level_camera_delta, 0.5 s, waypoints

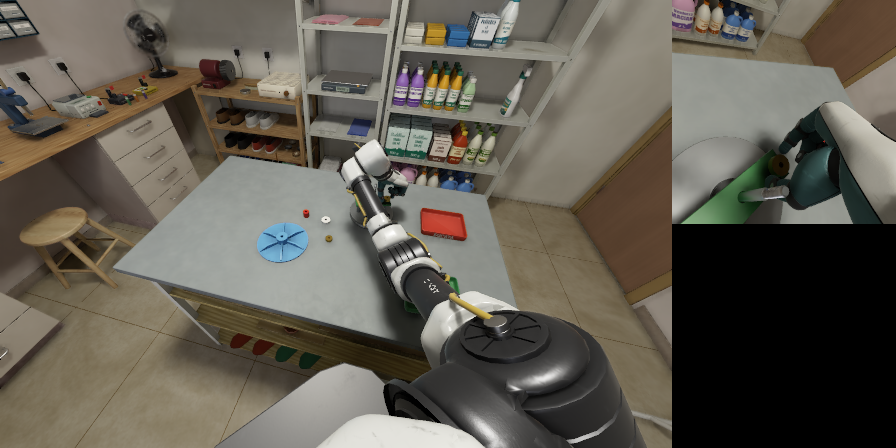R 188 539 643, 0 100 0, 87 0 49, 16, tips 15 25 125, 15 69 126, 6 43 74, -10 40 65, -22 39 59. Base. Head -33 45. Camera 1460, 1 73 69, 100 -1 0

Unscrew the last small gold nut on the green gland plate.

R499500498499521499499t500500500i500500500m500500500r500500501l500499499 B500500500
